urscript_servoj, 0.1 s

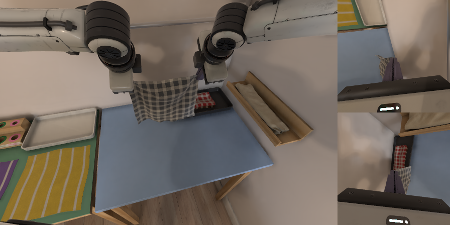R joints 118 16 -119 92 80 -54 -26, 613 -36 284, 59 9 -81, -76 -27 -59, 2. L joints 105 40 -96 118 65 -95 3, 520 195 302, 56 24 -79, 77 19 60, 2. Torso joints 386. Base. Head 8 48. Camera 148 11 593, 66 9 -74, 14 -99 0
servoj([2.0546, 0.2807, -2.0732, 1.6081, 1.4037, -0.9505, -0.4463]) # right
rq_move(251) # right
servoj([1.8306, 0.6922, -1.6709, 2.0650, 1.1339, -1.6558, 0.0456]) # left
rq_move(251) # left
set_torso([0.386])
set_base([0.000, 0.000, 0.0000])
set_head([0.1403, 0.8389])

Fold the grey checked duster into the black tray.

servoj([2.0611, 0.2540, -2.1004, 1.6049, 1.3385, -0.9679, -0.3981]) # right
rq_move(255) # right
servoj([1.8010, 0.6163, -1.6886, 1.9990, 1.1108, -1.6956, 0.1453]) # left
rq_move(255) # left
set_base([0.000, 0.000, 0.0001])
